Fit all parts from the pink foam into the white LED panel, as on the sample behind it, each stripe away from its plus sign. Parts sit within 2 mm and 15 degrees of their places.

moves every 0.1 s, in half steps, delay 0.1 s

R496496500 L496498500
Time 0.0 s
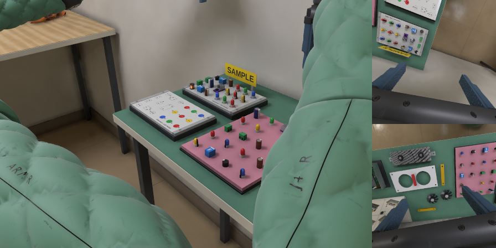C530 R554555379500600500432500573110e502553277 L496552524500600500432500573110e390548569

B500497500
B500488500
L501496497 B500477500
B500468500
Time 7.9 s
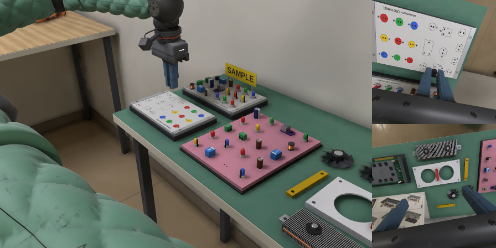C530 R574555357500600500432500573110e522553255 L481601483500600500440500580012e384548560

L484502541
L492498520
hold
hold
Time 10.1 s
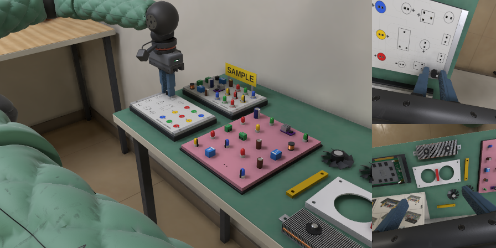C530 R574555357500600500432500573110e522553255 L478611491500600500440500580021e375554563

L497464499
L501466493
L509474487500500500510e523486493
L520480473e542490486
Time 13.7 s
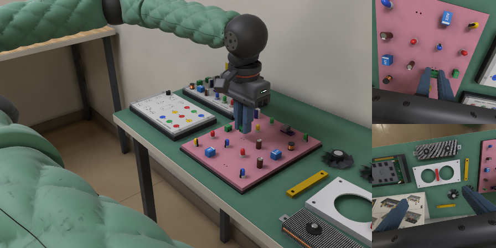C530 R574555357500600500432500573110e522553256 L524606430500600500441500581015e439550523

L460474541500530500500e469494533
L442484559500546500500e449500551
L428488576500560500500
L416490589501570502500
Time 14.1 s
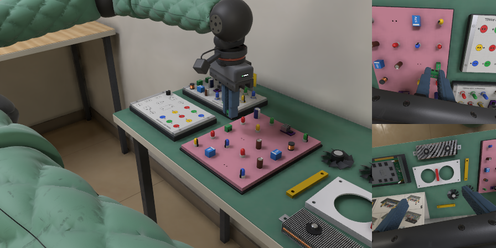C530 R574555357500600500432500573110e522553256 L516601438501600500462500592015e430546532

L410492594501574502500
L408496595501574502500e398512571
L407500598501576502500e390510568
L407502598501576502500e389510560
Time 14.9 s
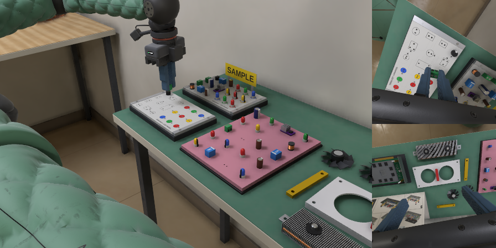C530 R574555357500600500432500573110e522553255 L478601479501600500565500576015e382550561

L467502533500526500500e460510513
Re510516513 L484502517500512500500e484508503
hold
hold
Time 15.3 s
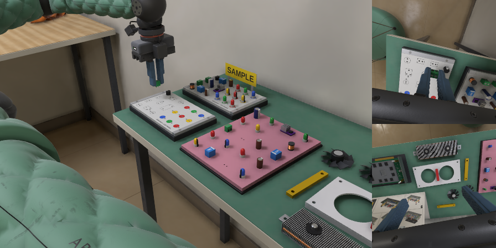C530 R574555357500600500432500573110e522552255 L471601487500600500580500560015e371551564

L498494501500500500500
L496500500
L496512502
L497524504
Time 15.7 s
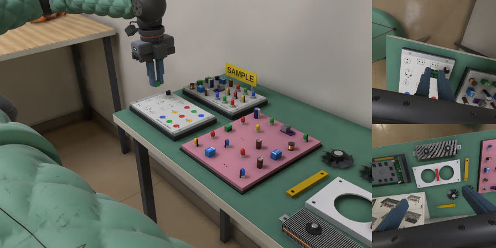C530 R574555357500600500432500573110e522553255 L470602487500600500580500560015e371551564

L499526503
L498522501
L497518499
L497514499
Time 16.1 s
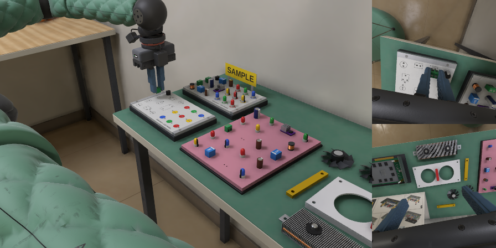C530 R574555357500600500432500573110e522553255 L471607487500600500580500560015e371554565

L497510499
L498508501
L498504501
hold
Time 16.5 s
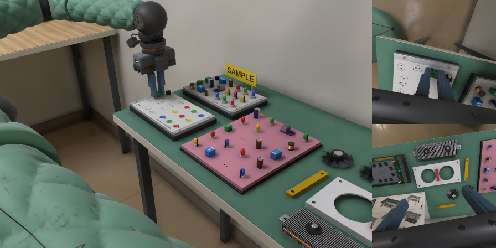C530 R574555357500600500432500573110e522553255 L471610487500600500580500560015e371556564

hold
L497498499500500500514
L497496499500500500508
hold
L498490501
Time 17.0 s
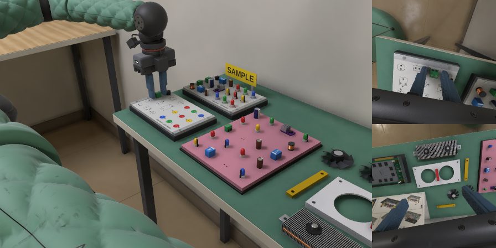C530 R574555357500600500432500573110e522553255 L471610487500600500580500560029e371556564

L496476502
L497466499
L502468495500496500500
L508476489500490500504
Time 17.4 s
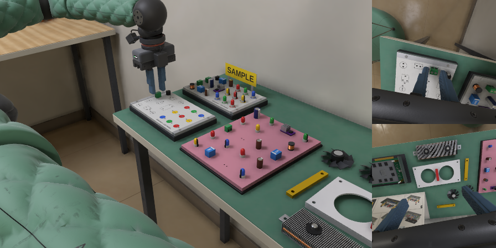C530 R574555357500600500432500573110e522553255 L471606487500600500580500560023e371554565

L519482480500480500500e539490488
L530488466500468500500e551492487
Re506504508 L545490450499454498500e573496476
L558490437499442498500e591498468
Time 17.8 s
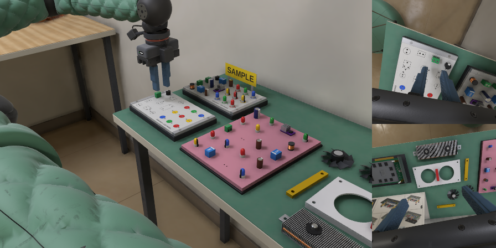C530 R574555357500600500432500573110e522553255 L475603483499600500570501571027e378552563

Re510512511 L568494428500432500500e604498457
L573492421500426500500
L572500419500426500500
L576498417501424497500
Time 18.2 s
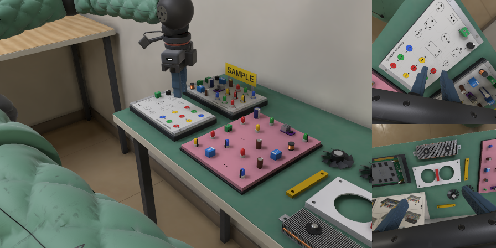C530 R574555357500600500432500573110e522553255 L490602467499600500527500596027e398550554

L575506420501424497500e599504437
L573508421499424498500e594502433
Re507508510 L564510430499432498500
L554510441499444498500
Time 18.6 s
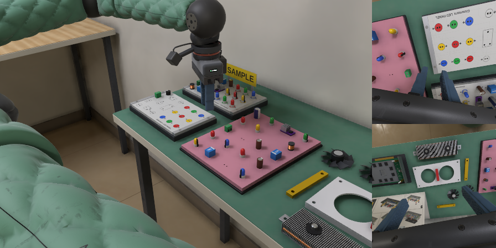C530 R574555357500600500432500573110e522553256 L507603450500600500470500595027e420549541

L537506460499460498500
L521506474499476498500
L510498489499490498500
L501496497
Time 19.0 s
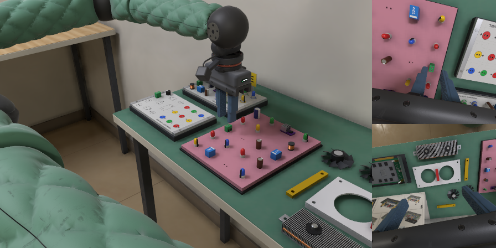C530 R574555357500600500432500573110e522553256 L516606440500600500441500581027e430550532

hold
hold
L496512502
L496526502502498499500
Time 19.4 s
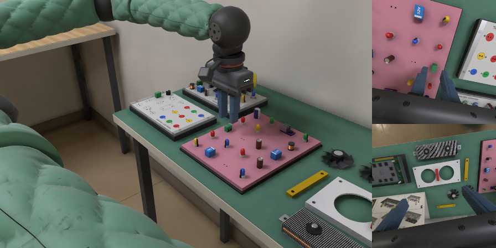C530 R574555357500600500432500573110e522553256 L517606439500600500441500580027e430550532

L498526501
L497518499500500500500
L496512500
L496506502500500500473
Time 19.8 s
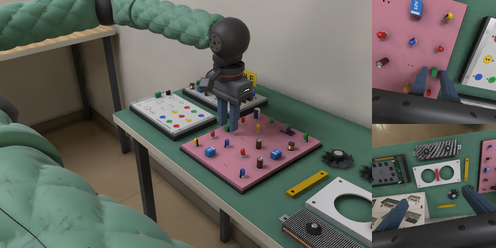C530 R574555357500600500432500573110e522553256 L517611439500600500440500580027e430553532

hold
hold
hold
hold
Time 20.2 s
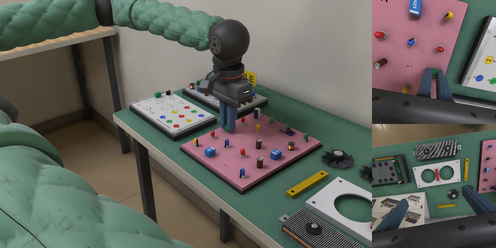C530 R574555357500600500432500573110e522553256 L517612439500600500440500580010e430554532

hold
L497494499
L497482499
L496466502500502500500
L495454503500506500500
L491452504500510500500
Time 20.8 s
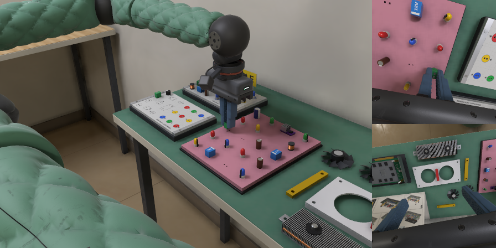C530 R574555357500600500432500573110e522553256 L517609440500600500440500580010e430552532

L485462510500522500500
L475476518500536500500e485492514
L466486525500554500500e478500519
L457490531500568500500e470502525
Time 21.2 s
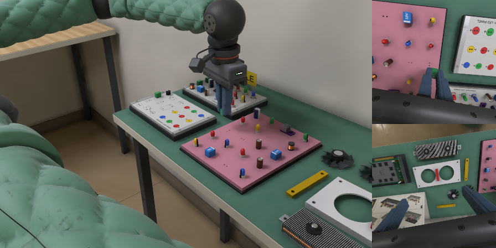C530 R574555357500600500432500573110e522553256 L514601442500600500455500589010e427548534

L452494538500578500500e462508531
L448494540500584500500e456508534
Re505504506 L446494539501586502500
L446494541501586502500
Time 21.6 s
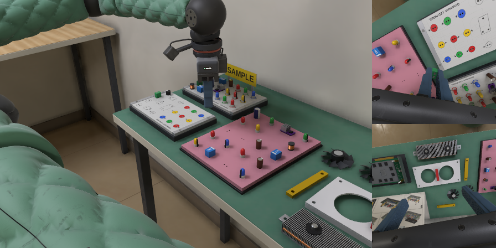C530 R574555357500600500432500573110e522553256 L504600450501600500511500599010e417548542

L448492540500588500500
L448496540500586500500
L448496540501586502500
L446498541501588502500
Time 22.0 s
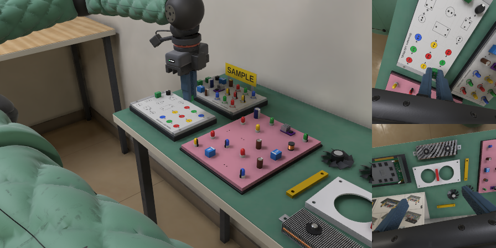C530 R574555357500600500432500573110e522553255 L493599459501600500570500571010e405550550

L446500541500588500500e445506528
L448500540500584500500
L445500542500588500500
L446500541500588500500
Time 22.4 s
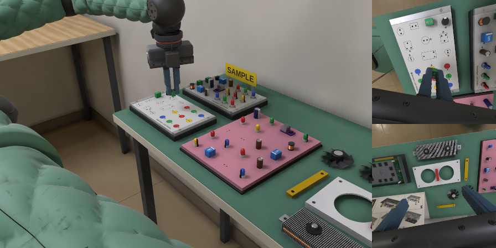C530 R574555357500600500432500573110e522553256 L482600468500600500599500513010e392551557

L448502540500586500500
L448502540501584502500e445506520
L453502536501578502500e449500518
L461502530500566500500
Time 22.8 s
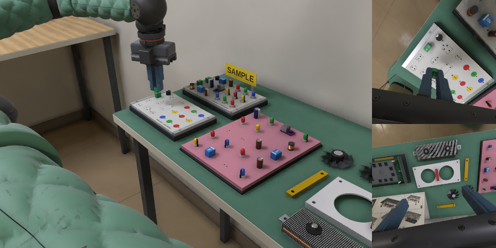C530 R574555357500600500432500573110e522553255 L470601477500600500586500449010e378553562

L470502521500546500500
L482498513500528500500
L490498507500514500500
hold
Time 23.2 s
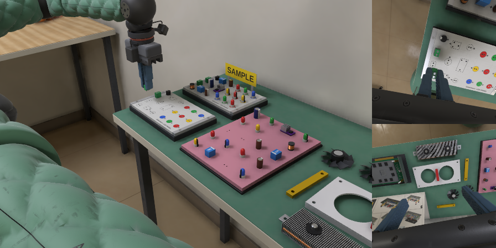C530 R574555357500600500432500573110e522553255 L464601482500600500562500421010e370554565

hold
hold
L497512499
L499528498
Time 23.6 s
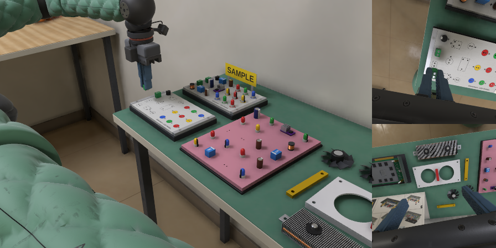C530 R574555357500600500432500573110e522553255 L464602482500600500560500420010e369554565

L499530498
L498524501
L497518499
L497512499
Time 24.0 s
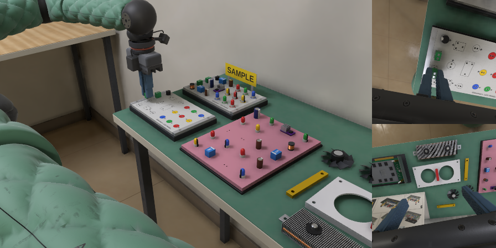C530 R574555357500600500432500573110e522553255 L464609482499600500560500420010e369558565

L498510501
L498510501
L497508499
hold
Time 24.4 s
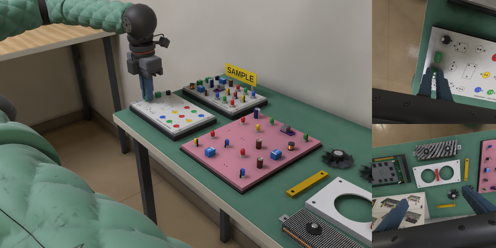C530 R574555357500600500432500573110e522553255 L464610482499600500560500420010e369559565

hold
L497502499499500498515
L497500499499500498508
L497498499
L498492501
L497478499
